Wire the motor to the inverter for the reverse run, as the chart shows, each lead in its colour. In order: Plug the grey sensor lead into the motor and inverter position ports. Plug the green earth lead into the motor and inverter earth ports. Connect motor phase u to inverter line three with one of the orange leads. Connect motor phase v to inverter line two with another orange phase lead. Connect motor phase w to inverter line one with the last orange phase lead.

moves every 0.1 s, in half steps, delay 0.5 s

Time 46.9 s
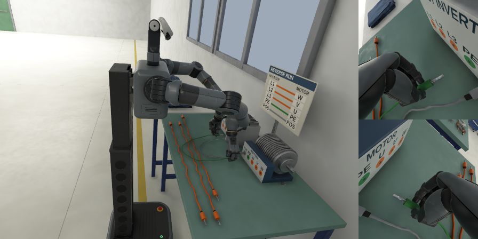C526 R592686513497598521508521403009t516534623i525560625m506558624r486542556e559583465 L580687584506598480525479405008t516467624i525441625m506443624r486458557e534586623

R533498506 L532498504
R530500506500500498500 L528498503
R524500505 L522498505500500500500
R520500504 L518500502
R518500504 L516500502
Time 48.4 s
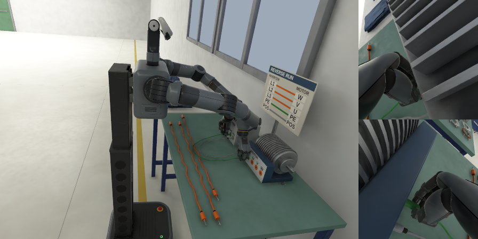C526 R611686517498598521509521403009t515534623i525560625m506558624r486542556e559590476 L598686587505598480526479406008t515466624i525441625m506443625r486458557e539590614

R506502499 L508502501
R492502497 L494500499
R490502497 L492500499
hold
hold
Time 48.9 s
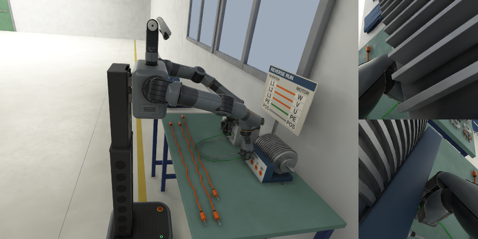C526 R614686517498598521509521403009t515534623i525560625m506558624r486542556e558592480 L600686587505598479526479406008t515466624i525441625m506442625r486458557e540592611

Rr500501500 Lt503478492i499510496m500510495r500499500
Rt502514495i499493497m500494497r500500502 Lt503485495i500506498m500505497r500500502
Rt501501499i500502499m500504500r500498506 Lt502498498i500497499m500496499r500502506
Rt501492501i501508500m500510501r500499507 Lt501507500i501492500m500490500r500501507
Rt500491501i501509500m500511501 Lt501509500i501491500m500489500
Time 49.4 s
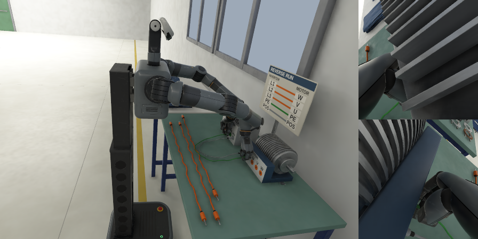C526 R614686517499598521509521403008t516534623i525560625m506558624r486542556e559590477 L600686587506598479526479406008t516466624i525441625m506443624r486458557e539590613

Rt500491501i501508501r500499505 Lt500509501m500491501r500501505
Rt500495500i500503500r500499504 Lt500505500i500497500m500496500
Rt500499500 Lt500501500
R498498498 L498498500m500501500
R491482489 L487482504
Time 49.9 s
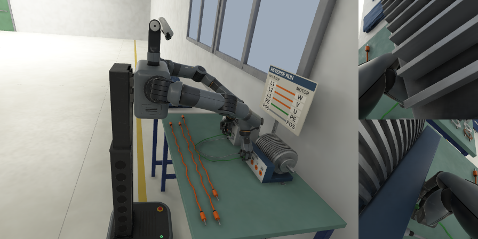C526 R613686517499598521509521403021t517529623i525566624m506566624r487541563e559590477 L600686587506598480526479406020t517471623i525434624m506435624r487459563e539590613

R483466478500502500500 L476466511502498500500
R470460462498514500500 L460462515502486500500
R460464451496526498500t500498500i500502500m500502500 L446466515504474500500t500502500i500498500m500498500
R453468440494532497500 L435470518506468501500
R448474433494534499500 L429474521506466501500
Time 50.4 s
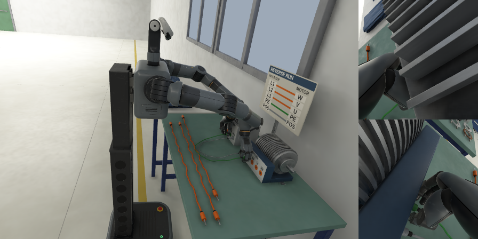C526 R612685516499598521509521403028t517525624i526569624m506569625r487540567e559588475 L599685587505598480526479406028t517475624i526431624m506431624r487460566e538589615

R443478426494534499500 L422478525506464501500
R439480422494534499500 L418482526506464501500
R435484419494534501500 L414484526504468502500
R435488419494532501500 L414488524504470502500
R437490420494530501500 L414492526506470503500
